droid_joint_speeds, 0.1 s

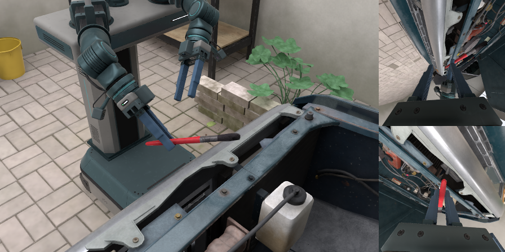R joints 29 50 50 38 -56 -85, 664 -371 982, 74 18 -65, -51 77 -38, 13. L joints -29 35 46 37 -44 -88, 572 -235 1005, 42 -72 -55, 83 7 55, 44. Torso joints 648. Camera 1111 -755 1497, -56 55 -62, 70 71 0

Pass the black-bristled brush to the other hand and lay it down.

[0.04, -0.028, -0.028, 0.16, -0.14, -0.81, 1.00, 0.03, 0.039, 0.039, 0.22, -0.06, -0.66, 0.45, 0.000]
